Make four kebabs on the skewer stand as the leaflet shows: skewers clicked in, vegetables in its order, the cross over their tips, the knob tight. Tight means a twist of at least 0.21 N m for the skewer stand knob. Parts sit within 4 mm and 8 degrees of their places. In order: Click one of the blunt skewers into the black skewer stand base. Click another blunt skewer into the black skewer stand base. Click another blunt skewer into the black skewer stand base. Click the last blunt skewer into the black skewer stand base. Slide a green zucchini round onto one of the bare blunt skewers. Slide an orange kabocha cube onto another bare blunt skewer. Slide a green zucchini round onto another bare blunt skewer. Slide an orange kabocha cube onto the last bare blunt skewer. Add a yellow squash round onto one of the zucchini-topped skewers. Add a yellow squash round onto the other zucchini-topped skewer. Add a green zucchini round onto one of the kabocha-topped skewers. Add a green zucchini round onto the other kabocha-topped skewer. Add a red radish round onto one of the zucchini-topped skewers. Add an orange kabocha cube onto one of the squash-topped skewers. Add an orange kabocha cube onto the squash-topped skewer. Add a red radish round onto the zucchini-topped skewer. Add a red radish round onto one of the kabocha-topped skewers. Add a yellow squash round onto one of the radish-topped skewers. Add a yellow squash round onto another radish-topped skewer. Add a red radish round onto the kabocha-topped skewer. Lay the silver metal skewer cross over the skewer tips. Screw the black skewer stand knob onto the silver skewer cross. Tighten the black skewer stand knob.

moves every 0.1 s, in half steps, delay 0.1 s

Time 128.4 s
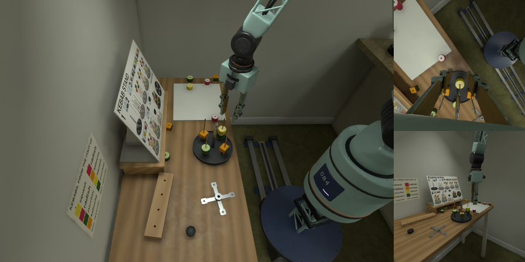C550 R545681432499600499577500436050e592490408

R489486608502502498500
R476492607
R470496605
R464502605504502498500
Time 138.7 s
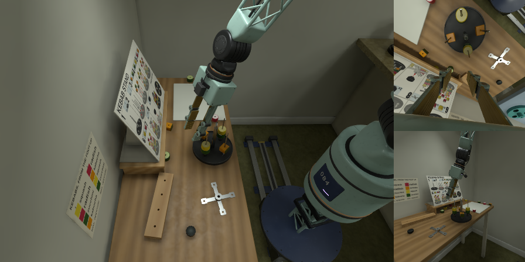C550 R506670393470594483549500413053e589489393

R470518499494514512500
R466528499496518508500
R464536499498520506500
R464540499500520504500
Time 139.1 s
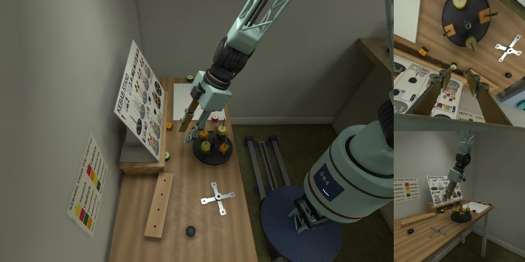C550 R498676393462591483538499407053e583493394

R468542499500520504500
R470544497500520502500
R474544499502520502500
R476542499502520502500
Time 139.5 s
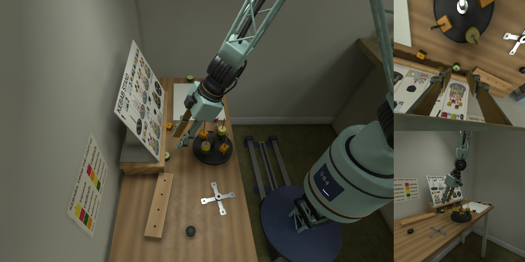C550 R492685393459590489524499403053e574500393

R480544498502520502500
R480544500500520502500
R484540500500516500500
R488530500502514500500
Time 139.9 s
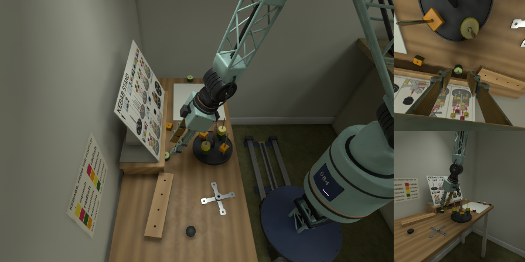C550 R488695392457590495510499401053e565507390

R494520500
hold
hold
hold
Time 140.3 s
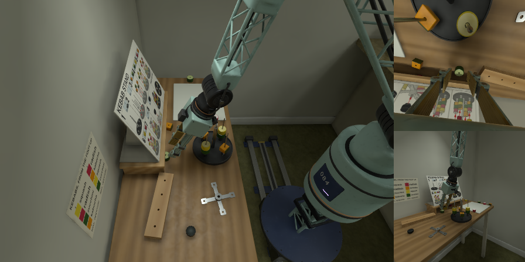C550 R486698393457590498505500400053e561510389

R500502500
R494512500
R486526498
R476544499
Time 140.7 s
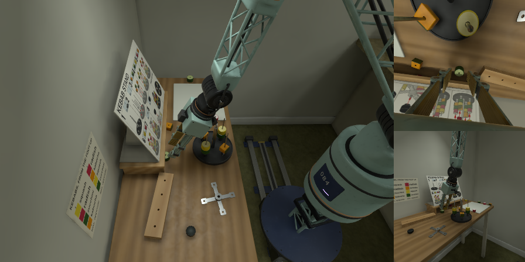C550 R486700392457590498505500400053e560511389

R472552499
R476544501
R484530500
R494514500
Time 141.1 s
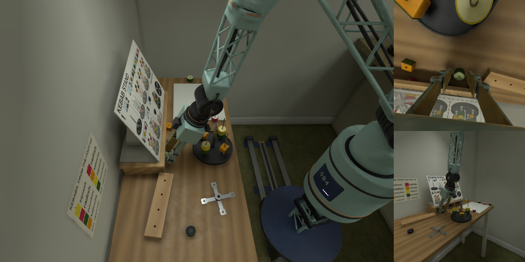C550 R481710392458591498505500400053e552520389

hold
hold
R500498500500502502460
R498500500500502500460
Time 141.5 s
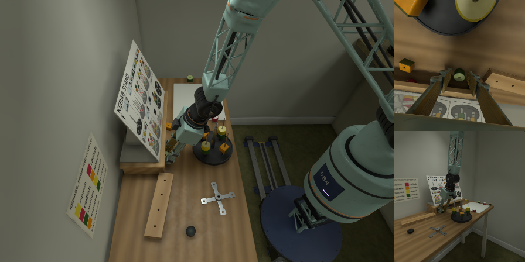C550 R480711392457590498505500400053e550521389

R500500500500500500460
R500500500500500500460
R500500500500500500490
R500500500500500500490
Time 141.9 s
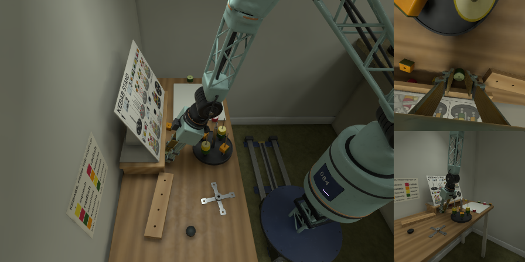C550 R480711392457590498505500400036e550521389

R500500500500500500490
R500500500500500500490
hold
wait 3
R510488500
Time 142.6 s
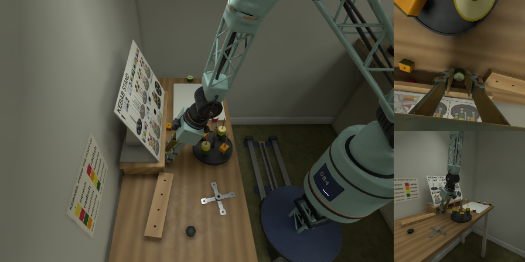C550 R480711392457590498505500400036e550521389

R520476500
R530460501
R536458501
R536456503500492498500
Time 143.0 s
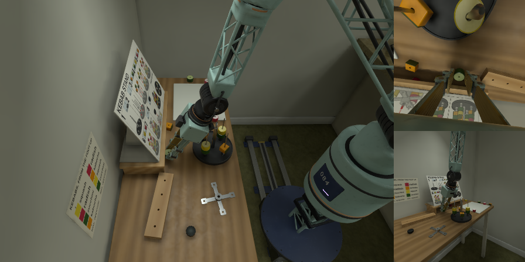C550 R485705392456590498505500400036e554517389

R534456503500484498500
R528460507498478498500
R528462509498474498500
R528464511498474498500
